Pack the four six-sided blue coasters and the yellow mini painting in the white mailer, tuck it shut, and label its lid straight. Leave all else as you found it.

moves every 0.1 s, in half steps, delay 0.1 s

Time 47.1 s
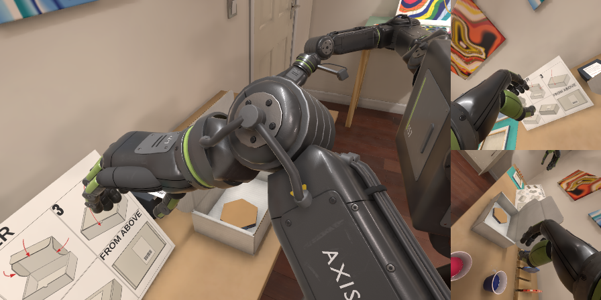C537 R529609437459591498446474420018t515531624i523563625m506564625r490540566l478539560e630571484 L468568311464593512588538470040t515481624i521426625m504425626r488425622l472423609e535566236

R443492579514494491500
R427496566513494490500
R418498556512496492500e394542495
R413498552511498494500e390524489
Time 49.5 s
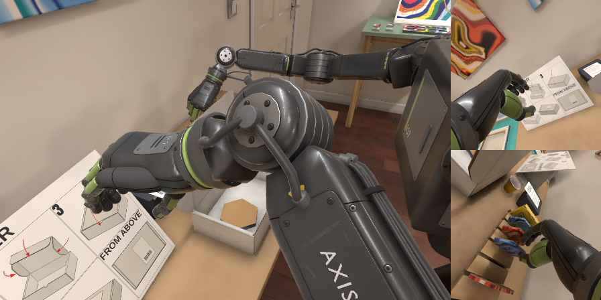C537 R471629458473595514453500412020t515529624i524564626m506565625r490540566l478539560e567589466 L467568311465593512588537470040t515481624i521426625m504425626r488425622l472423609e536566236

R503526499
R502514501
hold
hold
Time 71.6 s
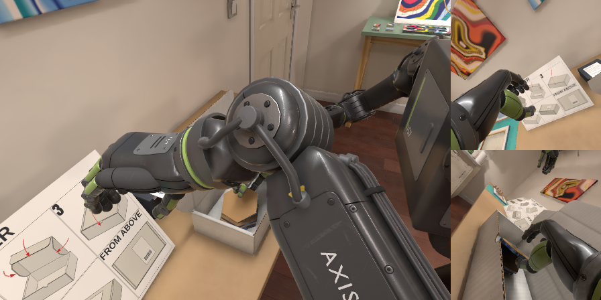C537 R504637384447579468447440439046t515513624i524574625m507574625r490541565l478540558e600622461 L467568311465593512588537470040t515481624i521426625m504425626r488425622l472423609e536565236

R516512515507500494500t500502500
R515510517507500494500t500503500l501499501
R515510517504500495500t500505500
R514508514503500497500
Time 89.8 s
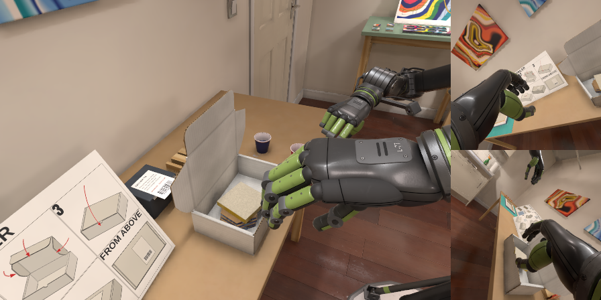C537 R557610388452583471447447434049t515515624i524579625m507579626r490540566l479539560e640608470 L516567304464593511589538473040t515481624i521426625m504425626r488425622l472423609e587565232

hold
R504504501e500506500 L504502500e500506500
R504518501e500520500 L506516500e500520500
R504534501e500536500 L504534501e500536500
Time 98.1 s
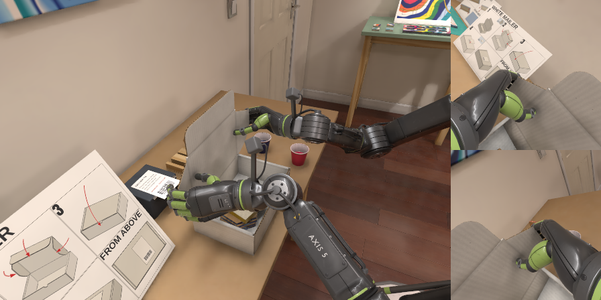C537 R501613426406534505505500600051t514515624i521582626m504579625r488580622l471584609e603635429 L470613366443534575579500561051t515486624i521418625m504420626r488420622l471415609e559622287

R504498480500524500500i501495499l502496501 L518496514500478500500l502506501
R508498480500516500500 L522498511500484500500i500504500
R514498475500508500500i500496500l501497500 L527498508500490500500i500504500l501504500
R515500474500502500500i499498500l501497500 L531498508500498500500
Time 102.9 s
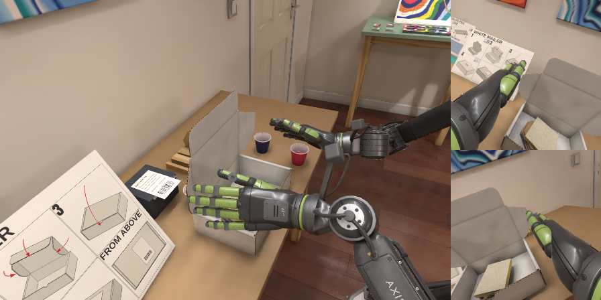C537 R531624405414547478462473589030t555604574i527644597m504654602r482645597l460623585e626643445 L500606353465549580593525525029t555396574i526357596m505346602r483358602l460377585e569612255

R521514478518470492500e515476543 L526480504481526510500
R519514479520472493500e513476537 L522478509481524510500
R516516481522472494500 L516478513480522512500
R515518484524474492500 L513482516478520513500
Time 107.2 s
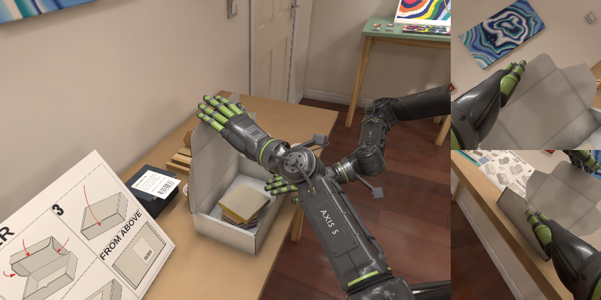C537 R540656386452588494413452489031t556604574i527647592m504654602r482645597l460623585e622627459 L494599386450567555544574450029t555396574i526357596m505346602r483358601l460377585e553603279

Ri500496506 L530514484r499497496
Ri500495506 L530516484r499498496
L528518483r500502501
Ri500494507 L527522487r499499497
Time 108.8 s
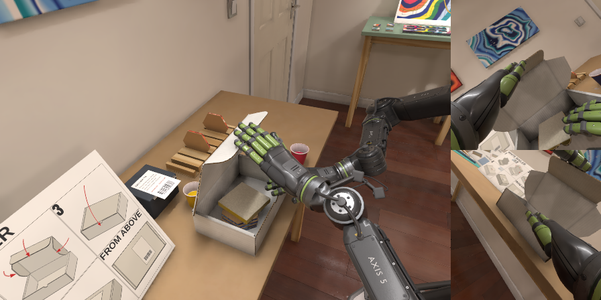C537 R540655386452587494413451490030t556604574i527644596m504654602r482645597l460623585e622627459 L511616377448565555542576450030t555396574i527356596m504346601r482355596l460374581e565619267

Ri500491509 L496536499490500483500i500501501m500501500r500501502l499509510e488478497
L499526497484500481500i500499499m501499500r500500501
Ri500491509 L494518498482500480500r500499499l500507507
Ri500491509 L494512498487500484500l501507506
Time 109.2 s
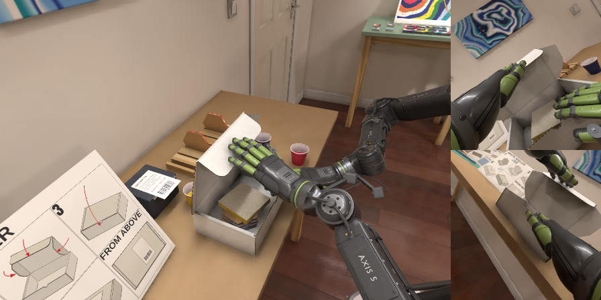C537 R539655386451587494414451490029t556604574i527643597m504654602r482645597l460623585e622628459 L510622377455575549549566444029t555396574i527357597m504346602r483355597l460380589e563616267

L498508499m500500499l501505505
Ll500503503
Lm500501501r499502502l500501501
Ll501500500
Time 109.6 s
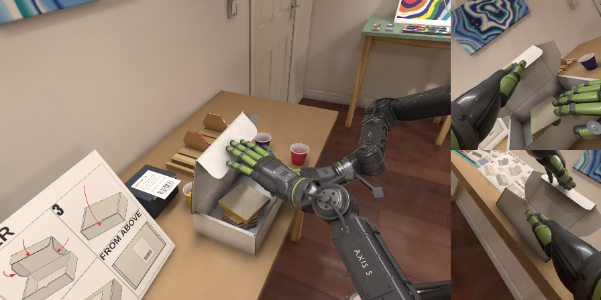C537 R539655386451587494414451490029t556604574i527643597m504654602r482645597l460623585e622628459 L510623377458578546552563442029t555396574i527357597m505346601r483354596l460384592e561612267

Lm499502501r499502502l500499499
L496506500492500493500m499501500r499502503l500499499
R504508500 L494506498488500487500m499502501l500498498
R505496498497508497500 L510506480492500482500m499501500r499503504l500497496
R509480493491516496500 L527508459498500478500m499502501l500496495
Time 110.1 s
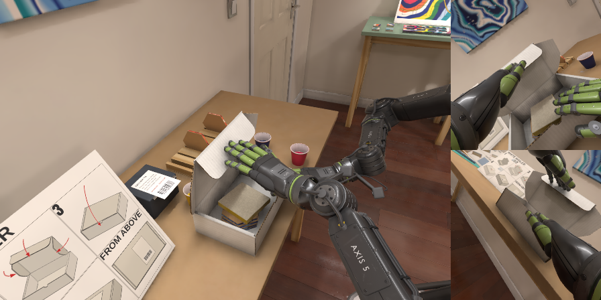C537 R539655386451587494413451491029t556604574i527642598m504654602r482645597l460623585e622628459 L510623376462581543554558439029t555396574i527357597m505346602r482354596l461382590e560609267

R511460487486524499500i499493508 L542502437504500474500m499500498r500504503l500496495
R510446485482528502500e476514467 L549498429509498471500m499499496r500504503
R509444488480528503500i500505495 L539496444514494471500m499497494r499501501
R504448495476528501500i500508491 L519492469516490470500m500497496r500498498
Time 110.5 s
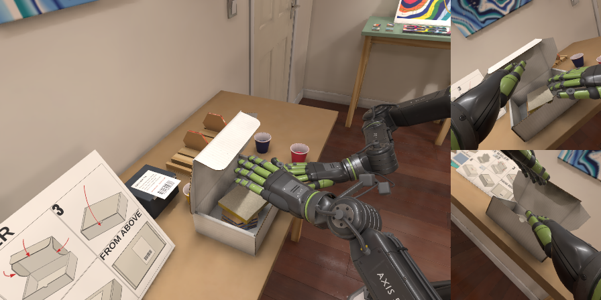C537 R541646383450586492414451512025t556604574i527635606m504654602r482645597l460623585e619631454 L519624363476585547565550443029t555396574i527357597m504347602r482358600l460377585e566605255

R503460503471524502500 L506492485516486470500m500500501r500497497
R500466511470518501500i500504495 L501490492517484472500
R499470514470516501500 L499488491518484475500
R499468514467516502500e505506498 L497486490518486477500
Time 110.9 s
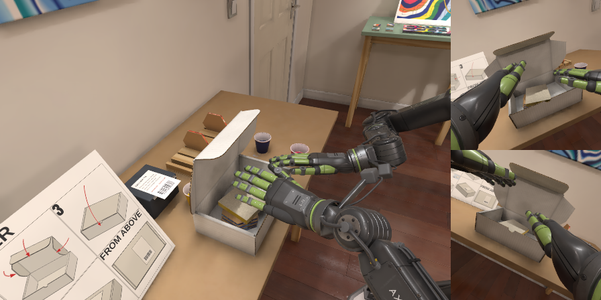C537 R541637384447583482418456537029t556604574i527643597m504654602r482645597l460623585e617634449 L520622360489581557580541457029t555396574i527357597m504346602r482355597l461377585e569604250

R499466514467516502500e505504498 L497486492518486475500
R498466516467516502500e504506495 L495486491518484475500
R497466518467516502500 L491484490518484475500
R496464520467516502500 L490482492517484474500e500492496
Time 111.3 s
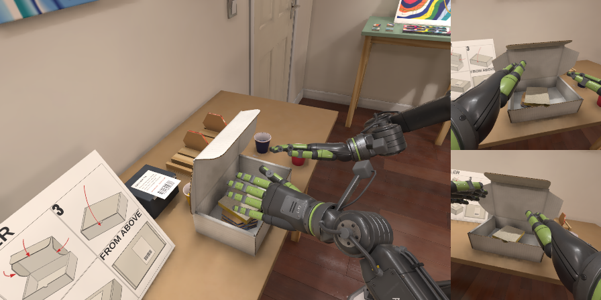C537 R540630387443576469425467557030t556604574i527643597m504654602r482645597l460623585e619636448 L519619358496574567591530472029t555396574i527357597m504347602r482355597l461377585e571605249

R496462520467516502500 L488480491517484474500
R496462522469516503500 L489480489518484477500
R494460526469518503500 L487480489518486477500
R494460526468518500500 L485480488518486475500
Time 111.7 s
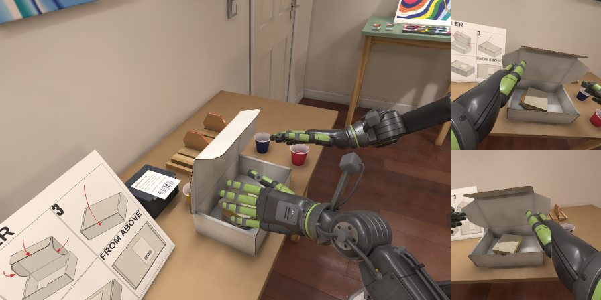C537 R538622391437566459433482572030t556604574i527643597m504654602r482645597l460623585e619638447 L516615356501565576598514487029t555396574i527357597m504347602r482355597l461377585e571604248

R493460528468516500500e492500493 L483478489518484475500
R495460530467516502500e493498495 L483478489518484475500
R495460530467516502500 L480476492518484477500
R493462529469516503500 L478474491516484476500
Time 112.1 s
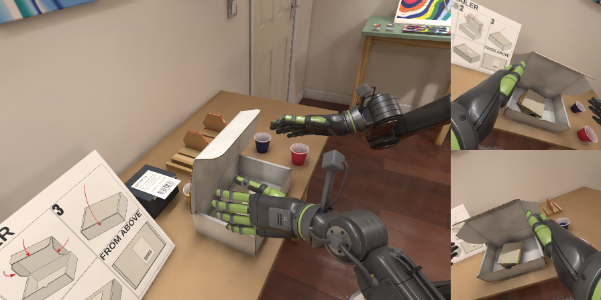C537 R536613397431554452443502582030t556604574i527643597m504654602r482645597l460623585e618638445 L512610353502552585600496500029t555396574i527357597m504347602r482355597l461377585e571604247

R490466531469516503500 L477472493518486475500
R492468531467516502500 L472472493518484475500
R491470533467518502500 L470470495518484475500
R491472535467518502500 L470470495518484475500
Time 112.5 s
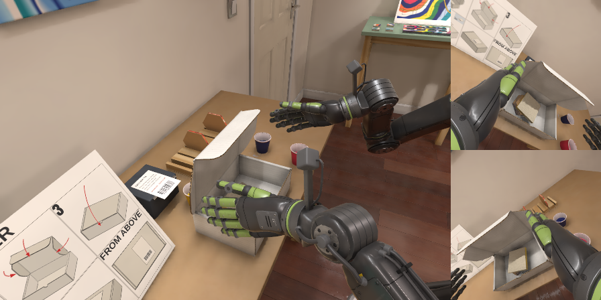C537 R533605403424541449454522586030t556604574i527643597m504654602r482645597l460623585e616639441 L505604352500540592597476510029t555396574i527357597m504347602r482355597l461377585e570603249

R492472536467516502500e489498489 L471472493518484477500
R492472536470516501500 L471472491515486478500
R495476530476512501500 L477476493514490482500
R498482523482508502500 L483484495510492487500
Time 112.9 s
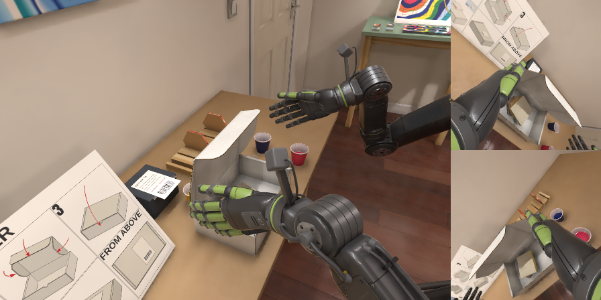C537 R531599411418528450464542583030t556604574i527643597m504654602r482645597l460623585e613639438 L498598350496528596589458516029t555396574i527357597m504347602r482355597l461377585e567603252

R499490513491506501500 L493490497
L500494500501498498500
hold
hold
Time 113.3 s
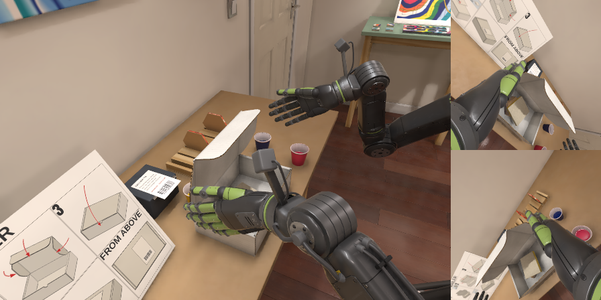C537 R530597413416525451467547582030t556604574i527643597m504654602r482645597l460623585e612639437 L496597349495525597587453517029t555396574i527357597m504347602r482355597l461377585e566602253

hold
hold
R503498503
L503498503
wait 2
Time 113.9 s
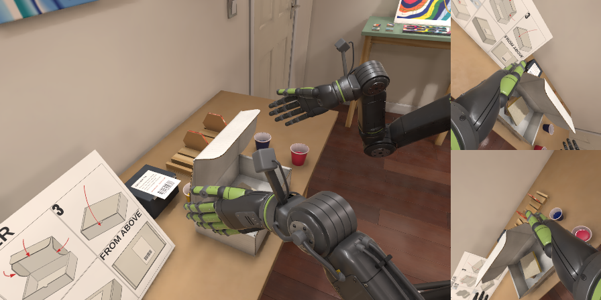C537 R530597413416525452467546582030t556604574i527643597m504654602r482645597l460623585e612639437 L496597350495525597587453517029t555396574i527357597m504347602r482355597l461377585e566602253

hold
R480494512497500497500 L481494516499500497500
R452490524496498494500 L455490532498500495500
R427488533493498491500 L430488546495500490500
R416486540491500490500e457452507 L419486552494498487500
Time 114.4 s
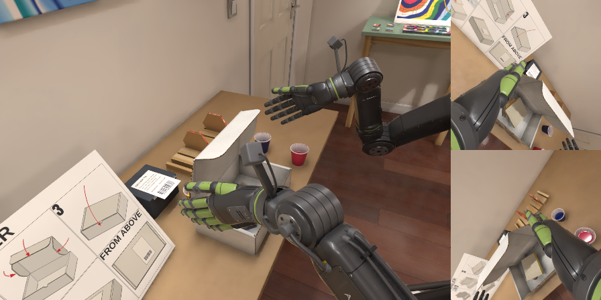C537 R525597415417526451467549581030t556604574i527643597m504654602r482645597l460623585e609636437 L491596353495526597586452517029t555396574i527357597m504347602r482355597l461377585e562602259

R418486534493500491500e463442524 L426486552494498487500
R432486525495500491500e468444522 L442486548495498491500
R454488501e473464502 L474490544498498495500
R476492478498500499500e482478497 L505494536
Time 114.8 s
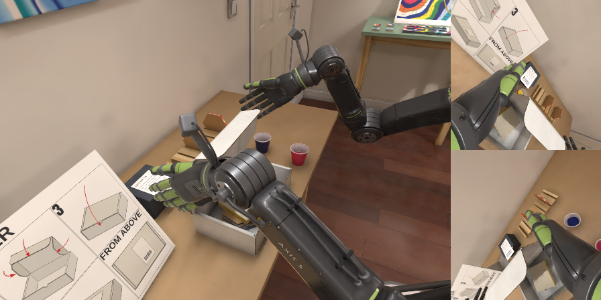C537 R507595422420530448471555578030t556604574i527643597m504654602r482645597l460623585e600625440 L475594364498530595581444519029t555396574i527357597m504347602r482355597l461377585e552596278

R497498464e494488504 L527496524
R511498461e498496499 L537498515
R514500460e497502490 L541502512l500501501
R510502459e496498494 L541502516
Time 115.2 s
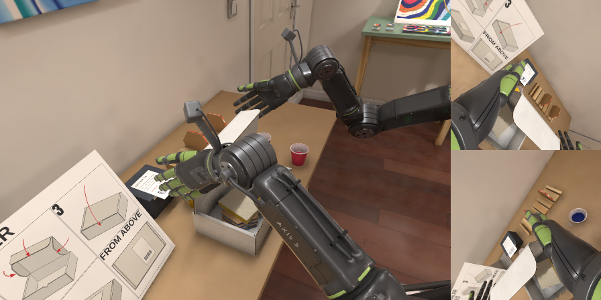C537 R504594416420530448471556578030t556604574i527643597m504654602r482645597l460624584e598622440 L479594370497530595580444520029t555396574i527357597m504347602r482355597l461377584e551596280

R503502458e494490500 L539502522
R499500459l500498502e489490496 L535500527l499501502
R495500459l499498503e488488493 L531500530
R491500458l499498503e487484495 L528500533
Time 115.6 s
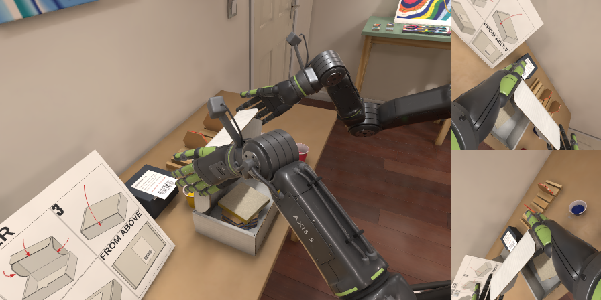C537 R505595407420530449471556578030t556604574i527643597m504654602r482645597l460624584e597620439 L486594374497530595580444520029t555396574i527357597m504347602r482355597l461377585e552598279

R488500461e487486490 L525500534l499501501
R489502468499500502500l500496504 L522502530502500501500l499502502
R505508476505500509500l501495505 L526508517505502509500r500502503
R522516476510498519500l500497503 L535516503509502516500r500503504e516526470
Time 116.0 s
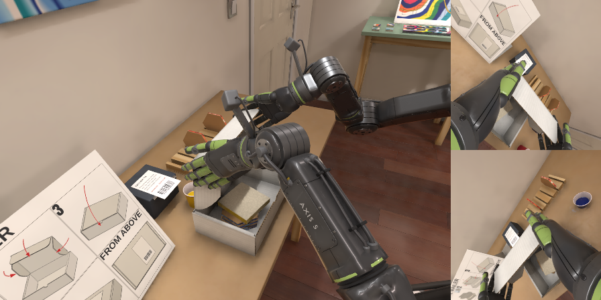C537 R503595400419531449472555578030t556604574i527643596m505655600r483648594l460623586e594617437 L491595379496531595581445521030t555396574i527356596m504345600r483352593l460376584e551599281

R534526473513496527500i500500501m500498503l500500499 L547524495514502525500m500503503r499504505
R541532471516496530500i499500501m499497504r499496504e545564500 L552532493516504530500m500503504r499505506
R541536471517496533500i499499502m499496505r499496505e551566501 L553538491517506533500i499503503m499503504
R539540472517496533500i498497504r499495506l500501499e555558507 L550540492519506533500i498503504m499503504r499506507
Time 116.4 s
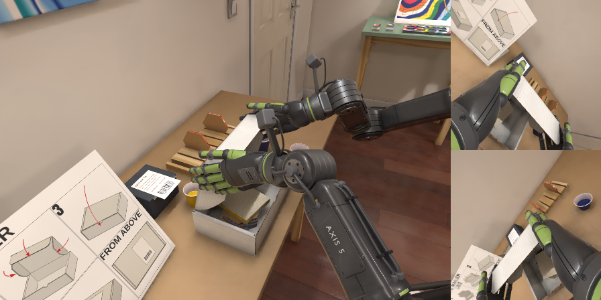C537 R509600396415523453464540585032t556604574i528646594m505656599r483647594l460622586e601626438 L498599376490524597590461519031t555396574i528355594m505345600r483352594l460377585e557606272

R536542473517496533500i498497504e557550507 L547542495518504531500m498504505r499506507l500501501
R534544473516494530500e555546507 L545544496517504528500i497503504r499507507
R533544472511494526500m499496504r500495505e552540503 L545544496516506524500r499507508l501501501
R532544474507494520500r500495506 L545546496512508518500
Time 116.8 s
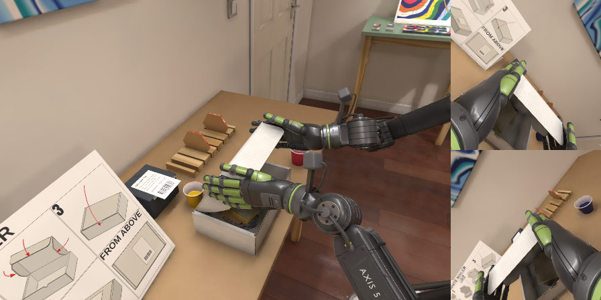C537 R518607391411511457458516590032t556604574i528646594m505655601r482647596l460623585e612637440 L506607372485512598597484517031t555396574i528355595m505345601r483354595l459378586e568621264

R530542473506492513500i497496505m498496504r499494506 L542544497511508511500i497504505l501500500
R529542475501492509500e544536487 L539542498509506506500r498507507
R525538475i499495506r499494506e546538477 L534540501i498505505m497504504r498507507
R521532480497494501500i500495506e536526484 L528532500i499504505r499507507l500499499
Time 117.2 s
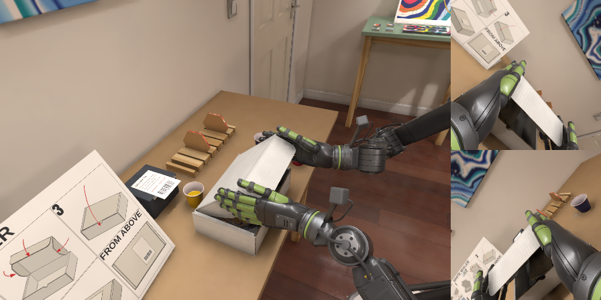C537 R525616388410504457457505590031t556604574i526646594m506653601r483645596l460623585e622644438 L513615368484505599599495516030t555396574i526355595m506345601r482354597l460378586e580632261

R519514501i501494507m496496505r499494506 L511514489i500505505m497504504
R519498523496494499500i501494507r500494506 L492498476m497504504
R519488540i501495504m496497503r500495506 L482488465500506496500
R520486547499496497500i501501498m500501499r500498503 L477484459497504497500i501497497m501499499
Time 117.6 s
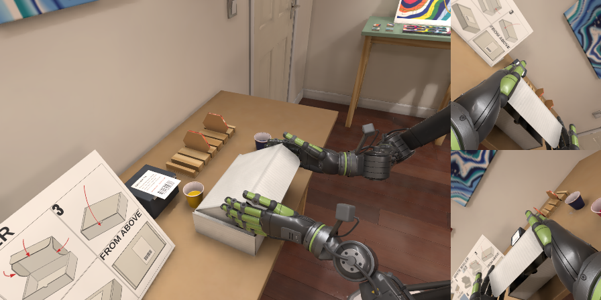C537 R529620389410504456456506590027t556604574i526640600m503651605r482642600l460623585e628647439 L515619364486504599599494514026t555396574i525360601m503349604r482358600l460377585e584633257

R515488544503490493500i501504495m502503497r500503497e518472559 L487482463490508505500i501496496m502497497r500497497
R507490537509484488500m502503497r500505495e508460568 L500480468481512510500r501495495
R499490530514480486500e501448569 L508474473473516513500r501495495
R496490526517476485500 L514472475470518516500
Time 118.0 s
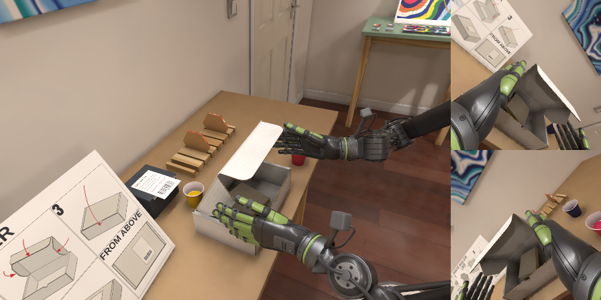C537 R531618397414509449450506586029t556604574i527642597m504653603r482643600l460623585e632642451 L512616356492511599600497509028t555396574i526357598m504347603r482358600l460377585e580619248

R493490528519474484500i500501500r500500499 L517472474470518516500
R493490528520474482500 L515474474468518515500r500499499
R494488526517476483500 L512474475470516516500
R494488526517478485500i500500499 L510474474473514515500e507428481
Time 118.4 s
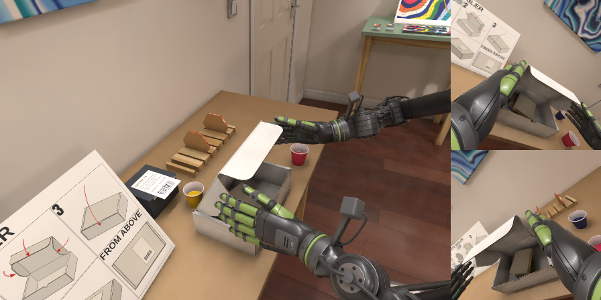C537 R530617402427527437435502576030t556604574i527644596m504653602r482644598l460623585e632628465 L515611350502533594599509495029t555396574i526357597m504347602r482355598l460377585e578596239

R492490525517478485500i500501498 L510474476473514513500
R492488525517478485500i500500499 L510472476473514513500
R492488527517480485500i500500501 L510470476473516513500
R491486529517478483500 L511472478473518515500
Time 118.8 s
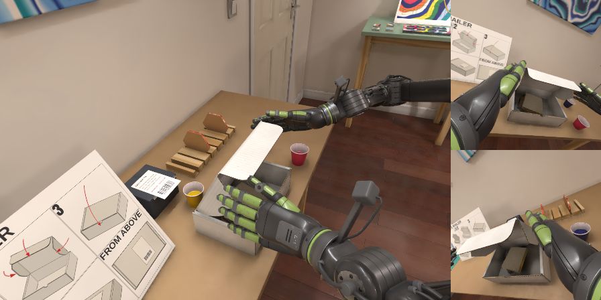C537 R529615407443543430423502564030t556604574i527644596m504653602r482644597l460623585e631613474 L516606344507551586597517482029t555396574i526357597m504347602r482355597l460377585e580582236

R489484528518476481500 L511472483470518516500
R486486525518474481500 L514476492470518516500
R487490516517476485500 L516484504473516515500
Re488472502 L509492506484510509500
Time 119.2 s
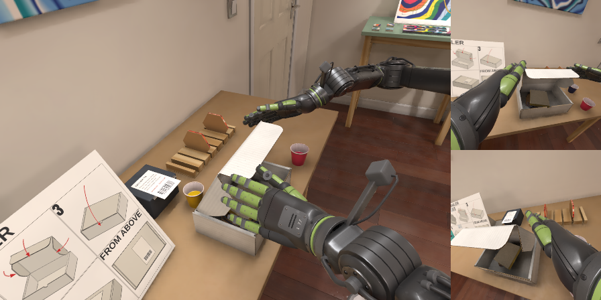C537 R526613413463558428413505549030t556604574i527644597m504653602r482644597l460623585e629600477 L519602340511569572591522465029t555396574i526357597m504347602r482355597l460377585e581578236

hold
R504498500
hold
hold
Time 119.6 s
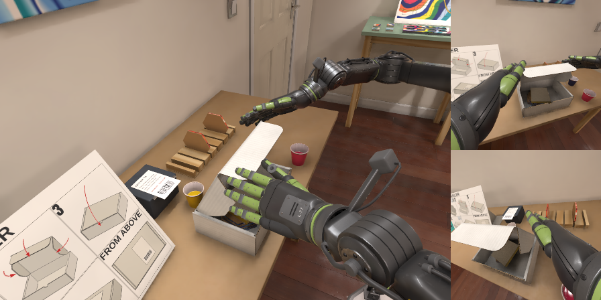C537 R526613414468562428411506545030t556604574i527644597m504653602r482644597l460623585e627596477 L520601340511574566589522460029t555396574i526357597m504347602r482355597l460377585e579577237

R491504494509488493500 L511498515488506508500
R483510489517478485500 L519500529475514514500
R477512482518474481500 L520500538470518516500
R475516475518474481500 L520500538470518516500
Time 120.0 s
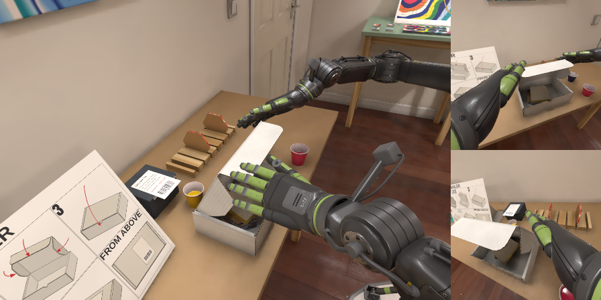C537 R524614413478568430408508537030t556604574i527644597m504653602r482644597l460623585e623595476 L522601343510581558585523453029t555396574i526357597m504347602r482355597l460377585e577576239

R475516471519474484500 L521498539470518516500e463470539
R477516472519476484500 L522496537470518516500e463466544
R474516473519476484500 L520494538470516516500e465466546
R472516472520474482500 L519494540470516516500e464466553
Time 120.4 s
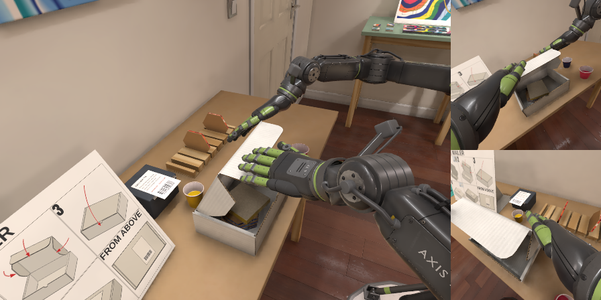C537 R519619408501578438404518520030t556604574i527644597m504653602r482644597l460623585e609591468 L525602350507593537575520437029t555396574i526357597m504347602r482355597l460377585e569570247

R471514469520474482500 L519492540470518516500e467462556
R471514469519476484500 L517492539470518516500
R477510476515482489500 L514492531476514512500
R482508484511488494500 L513494522484508509500
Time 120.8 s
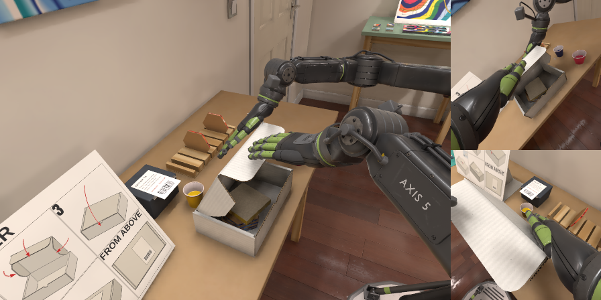C537 R513623402524584452404529504030t556604574i527644597m504653602r482644597l460623585e595587454 L528601358498599514564512424029t555396574i526357597m504347602r482355597l460377585e562562259

R484522487506494496500 L513498511491504505500
R480536486503498499500 L513502501
R488538487 L510506495
R503530488 L510506495
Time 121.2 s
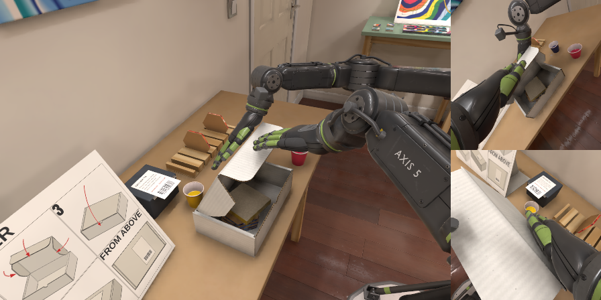C537 R508628398530585458406533500030t556604574i527644597m504653602r482644597l460623585e589588445 L530601361495600506560508421029t555396574i526357597m504347602r482355597l460377585e560559263

R513520490 L510504495
R520522488501500503500 L510504497
R516524491503500508500 L510512495
R511528494506500513500 L516518493
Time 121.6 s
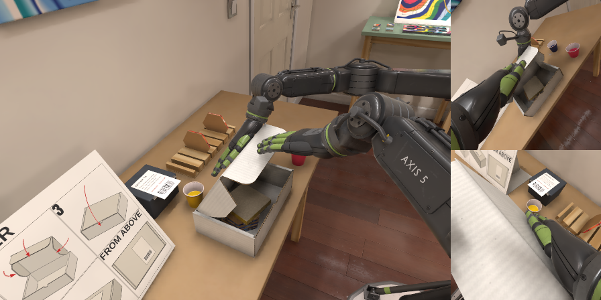C537 R509631397530586459405532500030t556604574i527644597m504653602r482644597l460623585e589589445 L532602360495600507560509421029t555396574i526357597m504347602r482355597l460377585e561560262

R509534493506500517500 L521526489
R506526496506500522500 L527532487
R506520500508500523500 L527534485
R506516500507500520500t499500500 L527532487
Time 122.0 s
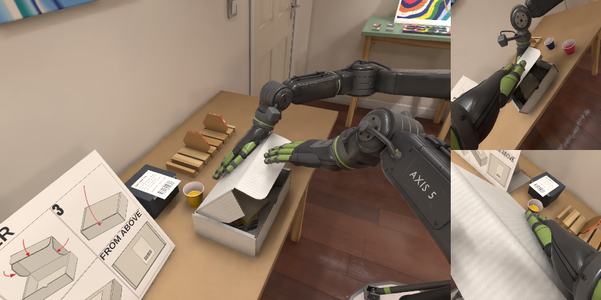C537 R510636396520591464402522501030t556604574i527644597m504653602r482644597l460623585e592592449 L536608357495600507560509421029t555396574i526357597m504347602r482355597l460377585e562562259

R506512500507500516500 L521524491
R504510500506500513500e507502509 L515514495
Re506498507 L510506497
R504500500t499500500
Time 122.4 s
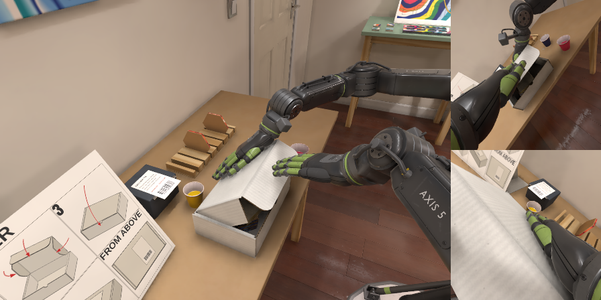C537 R510640396509595469400510502029t554604574i527644597m504653602r482644597l460623585e595594453 L540614355495600507560509421029t555396574i526357597m504347602r482355597l460377585e562565256

hold
R503500499501500503500t501500500
hold
hold
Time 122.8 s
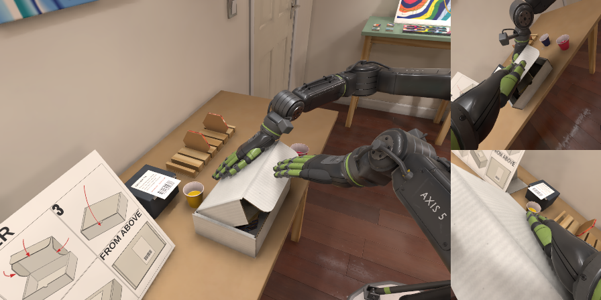C537 R510640396507595469400508502029t554604574i527644597m504653602r482644597l460623585e595593453 L540615355495600507560508421029t555396574i526357597m504347602r482355597l460377585e562565256

Rt501500500
hold
Rt500500501
Rt501499501
Rt501499501 L500498500
hold
Rt501500500
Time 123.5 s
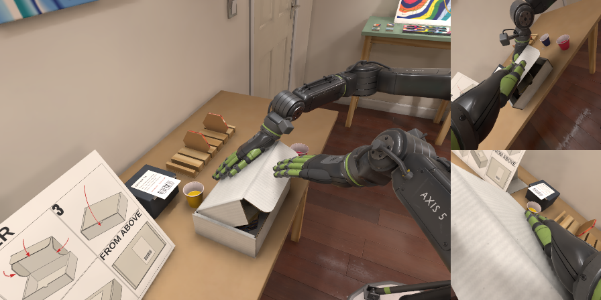C537 R510640396507595470400508502030t557603575i527644597m504653602r482644597l460623585e595594453 L540615355495600507560508421029t555396574i526357597m504347602r482355597l460377585e562565256

hold
Rt498501499 L504508500
R504500501 L504522500e498506499
R504502501503500503500t496502500 L504532501e496512500
R504502501502500505500t498501500 L501534503e494512504
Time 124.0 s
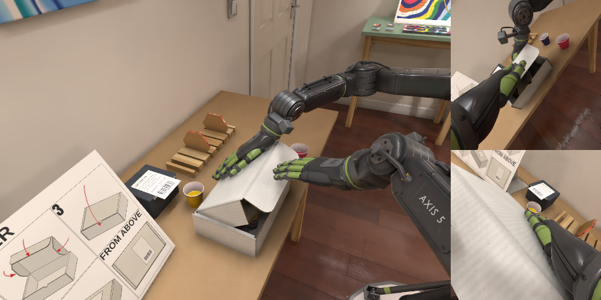C537 R510640396507595470400508502030t557603574i527644597m504653602r482644597l460623585e595594453 L540617355495600507561508421029t555396574i526357597m504347602r482355597l460377585e562566256

R502502501502500505500t498501500 L499532502
R503502499502500505500t500499500 L497528503
R503502497502500505500t501499500 L494526504
R503502499502500505500 L491526507
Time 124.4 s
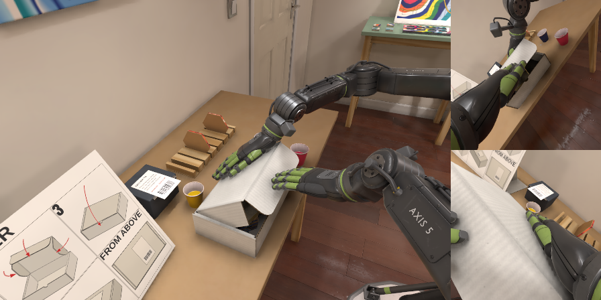C537 R510641396504596472400505502029t554605574i527644597m504653602r482644597l460623585e596594454 L540624355495600507560509421029t555396574i526357597m504347602r482355597l460377585e561569257

Rt499500500 L488524508500500500500
R502502501501500503500t500499500 L487520510
R502504501502500505500 L491516507
R502506501505500510500t503499500 L497514503
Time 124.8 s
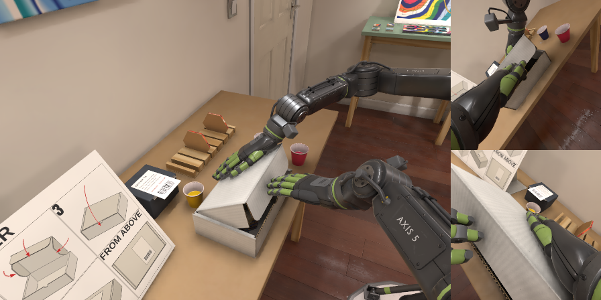C537 R510641396502596472400503502029t553604574i527644597m504653602r482644597l460623585e596594454 L537629357494600508560510421029t555396574i526357597m505346601r482355597l460377585e560572258

R502508501506500513500t502500500 L502514501
R502510501508500514500t503500500 L504514501r499500500
R502510501508500514500t501500500 L504512501
R501510503508500514500 L504512501
